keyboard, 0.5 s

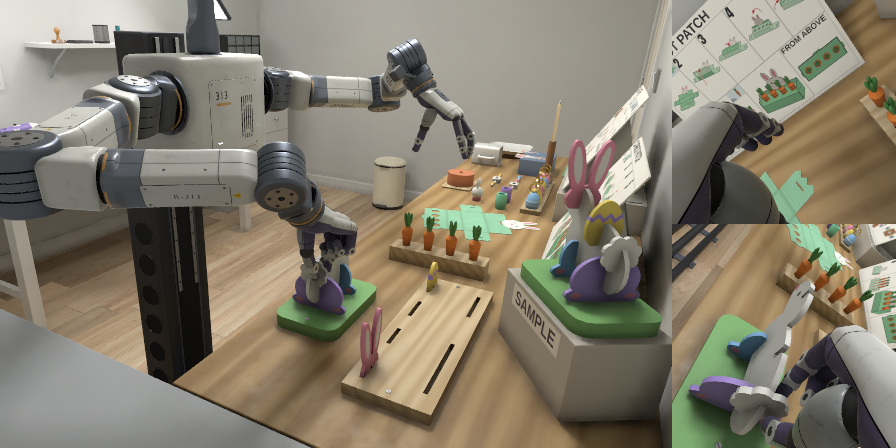R -14 362 742, 3 100 8, 57 -8 82, 8, tips 15 31 124, 15 63 125, 6 44 73, -10 41 65, -22 40 58. L 247 242 1130, 0 100 0, -88 0 47, 96, tips 15 12 123, 21 -106 124, 4 -106 125, -13 -107 122, -28 -104 102. Camera 471, 1 36 93, 100 -3 0

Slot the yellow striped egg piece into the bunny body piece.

R> r12 z6 thumb 0 -4 0 index -1 4 0 middle 0 0 1 ring 0 -1 1 little 0 -1 1
